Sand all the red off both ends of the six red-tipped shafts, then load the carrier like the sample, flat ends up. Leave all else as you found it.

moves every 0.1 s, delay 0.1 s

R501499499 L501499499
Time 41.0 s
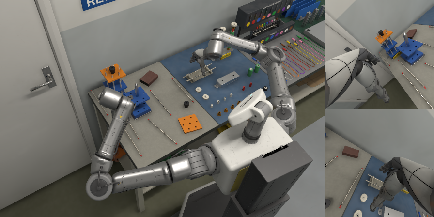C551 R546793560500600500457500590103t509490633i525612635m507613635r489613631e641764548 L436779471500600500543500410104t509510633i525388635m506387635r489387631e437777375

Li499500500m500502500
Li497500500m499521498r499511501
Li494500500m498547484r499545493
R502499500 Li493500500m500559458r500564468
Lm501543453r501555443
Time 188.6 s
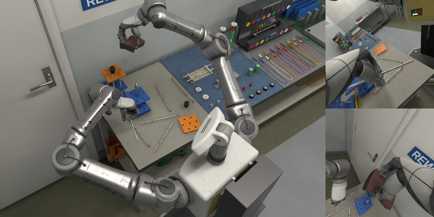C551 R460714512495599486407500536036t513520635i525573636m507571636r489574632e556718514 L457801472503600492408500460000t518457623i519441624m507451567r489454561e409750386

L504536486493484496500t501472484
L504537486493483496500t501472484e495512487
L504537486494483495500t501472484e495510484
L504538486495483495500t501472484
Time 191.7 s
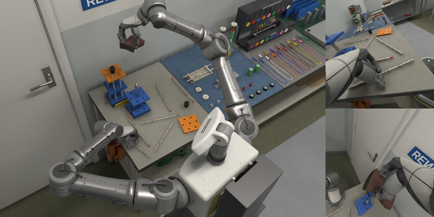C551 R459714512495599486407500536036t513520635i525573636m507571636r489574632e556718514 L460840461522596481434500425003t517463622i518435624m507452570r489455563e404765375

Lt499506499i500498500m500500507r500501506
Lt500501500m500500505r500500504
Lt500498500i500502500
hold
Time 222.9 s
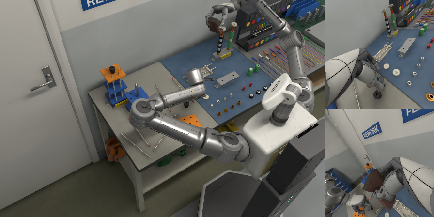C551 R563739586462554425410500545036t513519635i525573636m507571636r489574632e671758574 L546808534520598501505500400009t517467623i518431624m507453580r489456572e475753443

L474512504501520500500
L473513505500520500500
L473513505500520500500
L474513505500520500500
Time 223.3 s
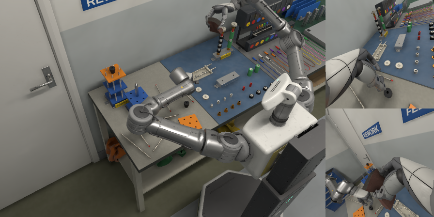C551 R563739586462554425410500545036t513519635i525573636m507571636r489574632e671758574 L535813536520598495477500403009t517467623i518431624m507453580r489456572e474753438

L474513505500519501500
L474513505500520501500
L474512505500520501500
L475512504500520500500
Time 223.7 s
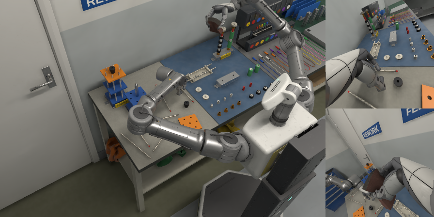C551 R563739586462554425410500545036t513519635i525573636m507571636r489574632e671758574 L522820539518598489448500415009t517467623i518431624m507453580r489456572e473760441

L475512504501520500500
L475513505501520500500
L474513505500520501500e508516525
L474513505500520501500
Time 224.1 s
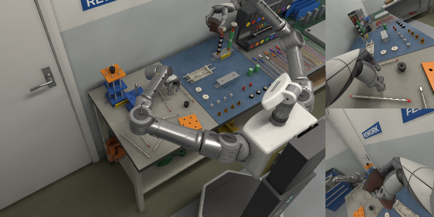C551 R563739586462554425410500545036t513519635i525573636m507571636r489574632e671758574 L513824541515598486428501430009t517467623i518431624m507453580r489456572e474766446

L474512505500520501500
L475513504500519501500
L477511504500517501500
L481509503500515501500
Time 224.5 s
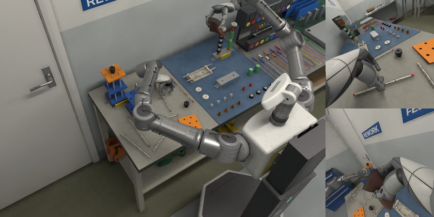C551 R563739586462554425410500545036t513519635i525573636m507571636r489574632e671758574 L502830543511598482412501453009t517467623i518431624m507453580r489456572e478772456

L489505502500509501500
hold
hold
hold
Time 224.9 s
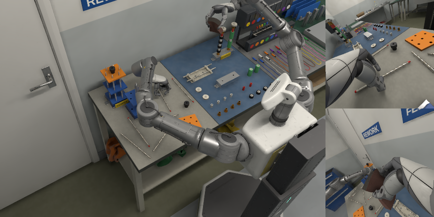C551 R563740586462554425410500545036t513519635i525573636m507571636r489574632e671758574 L497833544508598481406501465009t517467623i518431624m507453580r489456572e481775462

hold
L502507499500498500500
L504514499500496500500
L504517499
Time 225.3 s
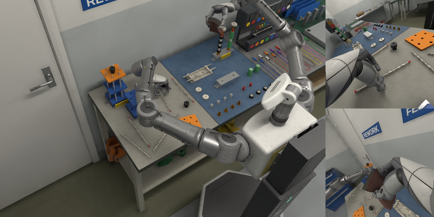C551 R563739586462554425410500545036t513519635i525573636m507571636r489574632e671758574 L497835544508598481407500464009t517467623i518431624m507453580r489456572e481776462

L503515499500498500500e502506502
L502513499
L501510499
L501506499
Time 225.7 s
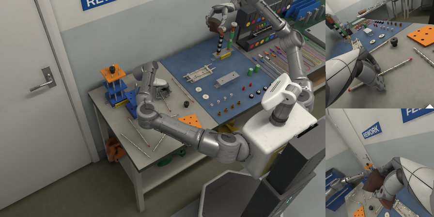C551 R563739586462554425410500545036t513519635i525573636m507571636r489574632e671758574 L498840544508598481408500461009t517467623i518431624m507453580r489456572e481778462

hold
L500505499
hold
Li500501501
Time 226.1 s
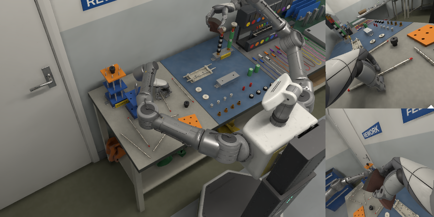C551 R563739585462554425410500545036t513519635i525573636m507571636r489574632e671758574 L498841544508598481408500461009t517467622i518432623m507453580r489456572e481778462

Lt500496501i500504501
hold
Li500504500
Lt501496500i501504500
Lt501496500i501504500
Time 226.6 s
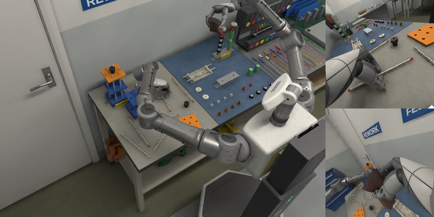C551 R563739586462554425410500545036t513519635i525573636m507571636r489574632e671758574 L498841544508598481408501461004t517464622i519435623m507453580r489456572e481778462

Li500504501
Lt501497501i500503501
Lt501497501i500503501
Lt500501501i500503501
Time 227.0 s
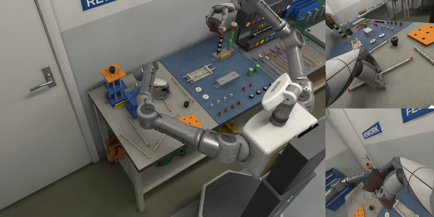C551 R563739586462554425410500545036t513519635i525573636m507571636r489574632e671758574 L498841544508598481408500461000t518461622i519439623m507453580r489456572e481778462

Lt500496499i500504499r500500499
Lm500500498r500500498
Lt500495499
Lm500500497r500500498
Lt500496499
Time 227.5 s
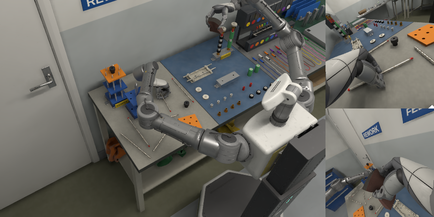C551 R563739586462554425410500545036t513519635i525573636m507571636r489574632e671758574 L498841544508598481408500461000t518460621i519441623m507453579r489456570e481778462

hold
hold
R490507494 L500500498
R480516489501500499500 L500495498
R470524484 L500487498t500496499r500500499
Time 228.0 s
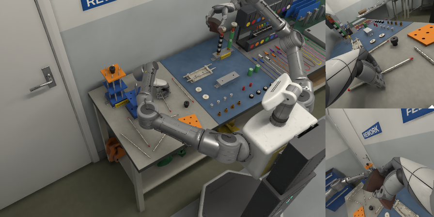C551 R562740585462554425410500545036t513519635i525573636m507571636r489574632e671758575 L498841544508598481408500461000t518460621i519441623m507453577r489456569e481778462

R466526481502500499500 L501478498t500496499i501504498
R464528479 L505466497502504501500t500495499i501505498m500500499
R465528480502501500500e479511502 L510459497505509502500t500494498m500500498r500499499
R470526483e483508501 L515460497507513502500t500493498i501507497r500499498
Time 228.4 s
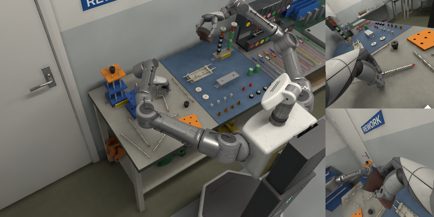C551 R546753577464556426410500544036t513519635i525573636m507571636r489574632e662764576 L499831543507598482406500465000t518459622i520441623m507453576r489456568e480773460

R477521486502501500500e484506501 L517467496508515502500t500492497i501508496
R486512492e489506500 L518471496509516502500t501491497i502509496m500500499
L518471496509517501500t501490496i502510495
R501499499500500500500 L518471496509517501500t501489496e503487503
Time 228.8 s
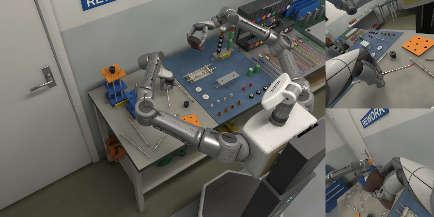C551 R538760573463558427411500545036t513519635i525573636m507571636r489574632e659765576 L504819543501600492402500482000t518459622i519441624m507453575r489455566e479768459

L518471496509517500500t501488495i502512493
L518471496509516500500t501487495i502513493r500500499
L517471496509516499500t501487494i502514492m500500499
L517471496509517498500t501486494
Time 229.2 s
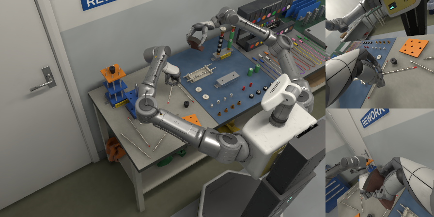C551 R538760573463557427411500545036t513519635i525573636m507571636r489574632e659766576 L512806542500600507400500509000t518458622i520441624m507453574r489455566e480762459

L516472496509517498500t501485494i502515491
L517472496508516497500t501484493i503516491m500499499r500500499
L516472496508516497500t501484493i502517490e504492506
L514475496507514497500t501484493i500518489
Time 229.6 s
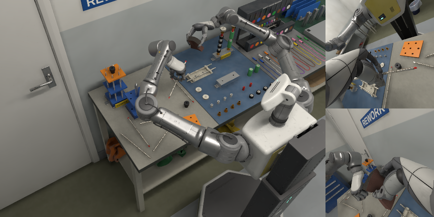C551 R538760573463557427411500545036t513519635i525573636m507571636r489574632e659766576 L518796542505598518404500529000t518457623i523441625m507453573r489455565e481760460

L511479497506512497500t502483492i502518488m500500499
L507488498503507498500t502482491i502519487
L503495499t502481490m500500499r500499499
Lt502480490i504519487m500500499
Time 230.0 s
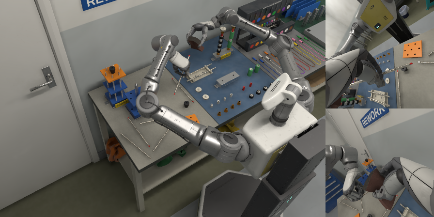C551 R538760573463557427411500545036t513519635i525573636m507571636r489574632e659765576 L523788541512596524411500545000t518458623i519442624m507452572r489455564e482758461

Lt503479489i504520486
Lt503479489i504521486m500500499r500500499
Lt503478488i504521485
Lt503477488i505522485m500500499
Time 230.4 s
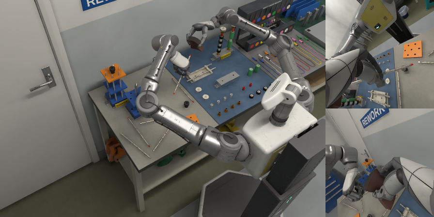C551 R538760573463557427411500545036t513519635i525573636m507571636r489574632e659765576 L523788541512596524411500545000t518458623i520442624m507452571r489454563e482758461

R501499500 Lt503476487i505523484r500500499
Lt503476487
R501499499 Lt503475486i505523483m500499499
Lt503474486i505524483r500499499
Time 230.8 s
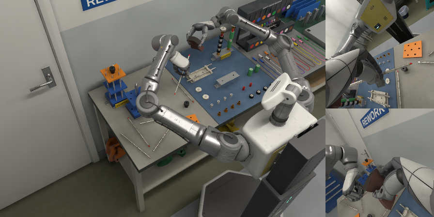C551 R538760573463558427411500545036t513519635i525573636m507571636r489574632e659765576 L523788541512596524411500545000t518458623i519442624m507452570r489455562e482758461

Lt504473486i506525482
R499500494501500499500 Lt504473485i506525481m500500499
R494502486504500498500 Lt504472484i506526480
R491503479506500497500 Lt504472484m500500499r500500499
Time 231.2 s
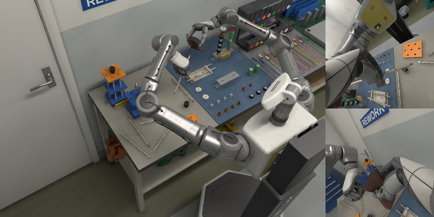C551 R538760573464558427411500545036t513519635i525573636m507571636r489574632e659765576 L523788541512596524411500545000t518458623i519442624m507451569r489454561e482758461

R489503476507501497500 Lt504471484
R490506478503501499500 Lt504471484m500500499
R492511481497500502500 Lt504471484
R489514490491500504500 Lt504472484
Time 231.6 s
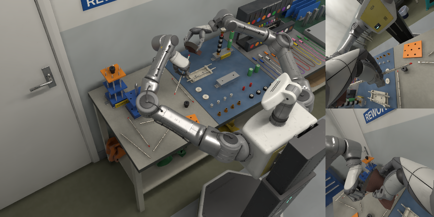C551 R533763564465564432411500546036t513519635i525573636m507571636r489574632e657764575 L523788541512596524411500545000t518458623i519442624m507451568r489454560e482758461

R480511499489500505500 Lt504472484
R485506501491500505500 Lt503472484
R504502493 Lt504471483
R522500486 Lt504471483
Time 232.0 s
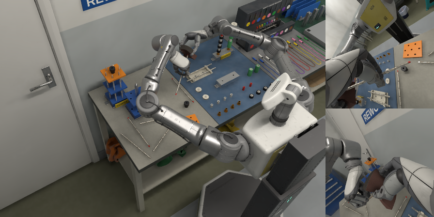C551 R528767562462552424411500545036t513520635i525573636m507571636r489574632e655771576 L523788541512596524411500545000t518458623i519442624m507451568r489454560e482758461

R530498484 Lt504471483
Lt503472483
R496500502 Lt503472484
R477500510 Lt503472484
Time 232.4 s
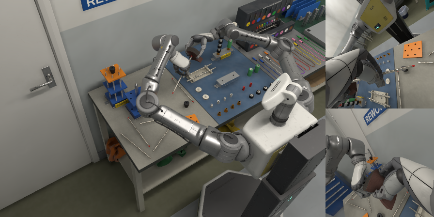C551 R536766558461552424411500546036t513520635i525573636m507571636r489574632e662771576 L523788541512596524411500545000t518458623i519442624m507451568r489454560e482758461

R470500513e466499498 Lt503472484
R483499507e479497499 Lt503472484
R507498495 Lt503472484
R525499487 Lt503472484
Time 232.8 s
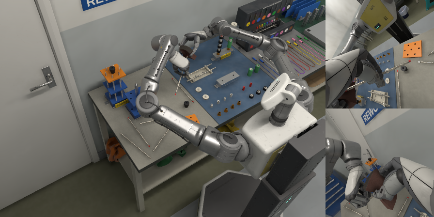C551 R527767562462552424411500545036t513520635i525573636m507571636r489574632e653770575 L522788541513596524411501545000t518458623i519442624m507452568r489454560e482758461

R531499484 Lt503472484
R517499491 Lt503472484
R495500502r500499499 Lt503472484
R477500510 Lt503472484
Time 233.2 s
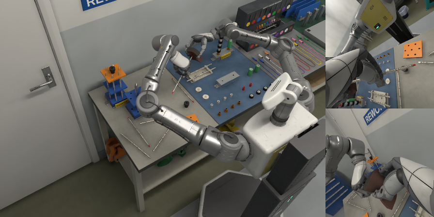C551 R536767558461552424411500546036t513520635i525573636m507571636r489575632e661771576 L523788541512596524411500545000t518458623i519442624m507452568r489454560e482758461

R471500512 Lt503472484
R483499506502500499500r501500500 Lt503472484
R506498495506500497500 Lt503472484
R523497485510500495500 Lt503472484
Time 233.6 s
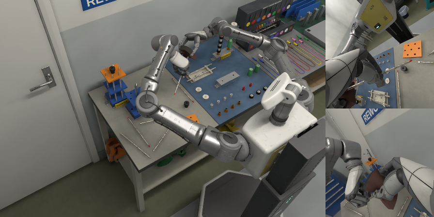C551 R527767562462553424411500545036t513520635i525573636m507571636r489575631e653771575 L522788541512596524411500545000t518458623i519442624m507452568r489454560e481758461

R529497482513500494500r499500500 Lt503472484
R516498487514500493500e510476498 Lt503472484
R493498499515500492500e484476497 Lt503472484
R476499508512500493500r500499500e466483496 Lt503472484
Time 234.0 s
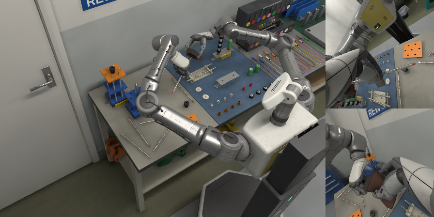C551 R536767557466567434411500545036t513520635i525573636m507571636r489577632e660763575 L523788541512596524411500545000t518458623i519442624m507452568r489454560e482758461

R470498512508500496500e464489495 Lt503472484
R483500506504500498500e477497497 Lt503472484
R506498496e503498500 Lt503472484
R525499487e520502503 Lt503472484
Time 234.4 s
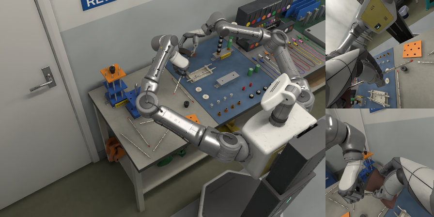C551 R527767561472577443411501545036t513520635i525573636m507571636r489577632e649757574 L522788541512596524411500545000t518458623i519442624m507452568r489454560e482758461

R531499485e526504503 Lt503472484
Re514501501 Lt503472484
R495499502 Lt503472484
R477500510 Lt503472484
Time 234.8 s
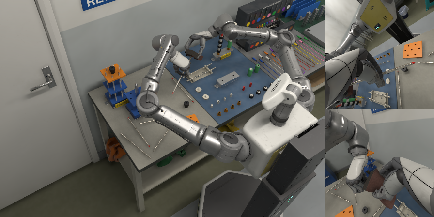C551 R536767557471577444411500546036t513520635i525573636m507571636r489578632e658757575 L523788541512596524411500545000t518458623i519442624m507452568r489454560e482758461

R471500513 Lt503472484
Lt503472484
R506499496 Lt503472484
R524499487 Lt503472484
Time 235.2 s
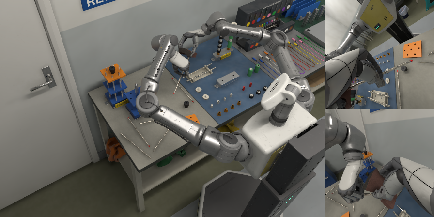C551 R527767561472577443411501545036t513520635i525573636m507571636r489577632e650757574 L522788541512596524411500545000t518458623i519442624m507452568r489454560e482758461

R531499484 Lt503472484
Lt503472484
R495499502 Lt503472484
R485496512497499501500 Lt503472484i506526480
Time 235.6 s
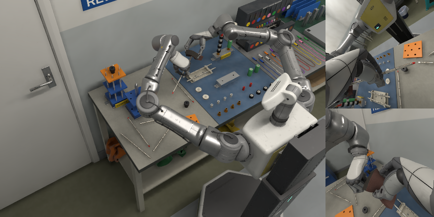C551 R536767557471577444411500546036t513520635i525573636m507571636r489578632e658757575 L523788541512596524411500545000t518458623i519442624m507452568r489454560e482758461

R494488517494500503500 Lt503472484
R506486517491500505500 L501499499500496499500t503472484
R510492514489499506500 L503498498499487497500t503472484
R507501511490497505500 L502498498497477494500t503472484
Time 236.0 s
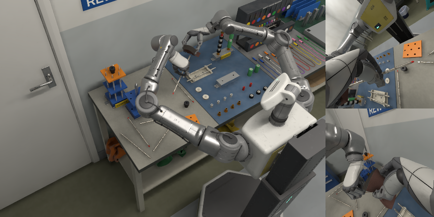C551 R533763564468570436411500545036t513520635i525573636m507571636r489578632e656761575 L523788541512596524409501541000t518458623i519442624m507452568r489454560e480758459

R503507508493496503500 L499499499496468492500t503472484e487502472
R501510506495496501500 L499499499496462490500t503472484
R501511506496495500500 L500499498495458489500t503472484e486495461
R502509508497495500500e489508500 L501499498495457488500t503472484
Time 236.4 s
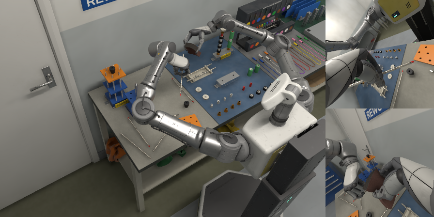C551 R534766567469563429409501541036t513520635i525573636m507571636r489578632e655766575 L523788541512596524401511503000t518458623i519442624m507452568r489454560e476758450

R503510509497495500500 L501498499495456488500t503472484
R504511510496495500500 L501498499495456489500t503472484
R504512509496495500500 L500499499495456489500t503472484
R503509507497496501500 L501498498497465491500t503472484
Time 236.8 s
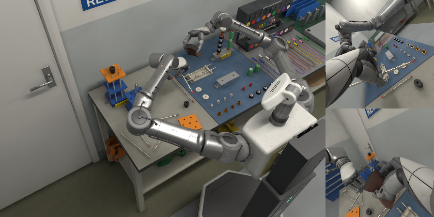C551 R535770570474559423406503534036t513520635i525573636m507571636r489578632e653770575 L523788541512596524420523445000t518458623i519442624m507452568r489454560e473753434

L502498498499482495500t503472484e501488488
Lt503472484
Lt503472484
L501500499501500500500t503472484
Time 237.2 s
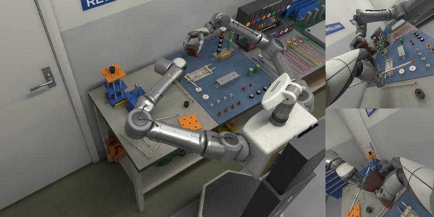C551 R536772572477557421405503530036t513520635i525573636m507571636r489578632e651772575 L523788541512596524443527422000t518458623i519442624m507452568r489454560e473747427

Lt503472484
R501499499 Lt503472484
R501502500500499500500 L501499499499492498500t503472484
R501507503498497500500 L501499499496477494500t503472484
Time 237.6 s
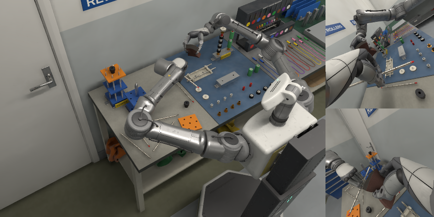C551 R536772572477557421405503530036t513520635i525573636m507571636r489578632e651772575 L523788541512596525444528422000t518458623i519442624m507452568r489454560e473747426

R501511504497496500500 L502499499495466492500t503472484
R501514503497495500500 L502498499495460490500t503472484
R501515502497495500500 L502499499496457489500t503472484
R500516501496495500500 L502499500496456489500t502472484
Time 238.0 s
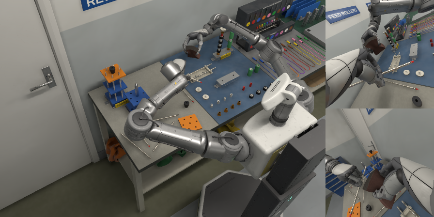C551 R536776574481554418403504526036t513520635i525573636m507571636r489578632e648775575 L523788541512596523482525405000t518458623i519442624m507452568r489454560e473746424

R499515501496495500500 L501498500495456489500t502472484
R499514500497495500500 L502498500494457489500t502472484e508494533
R499514500497495500500 L502498500494457490500t502472484
R500513500497495500500 L502498499494458491500t502472484
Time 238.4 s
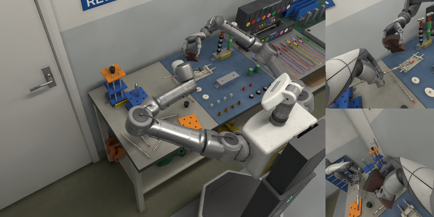C551 R535783574487550414402505518036t513520635i525573636m507571636r489578632e643779574 L523788541514596525544517412000t518458623i519442624m507452568r489454560e474747433

R500512500497495500500 L501499499494461491500t502472484e515487538
R500509500497496500500 L501499499495469493500t502472484
R500507497498497500500 L501499499496477495500t502472484
R499508490497495500500 L501499499498488498500t502472484
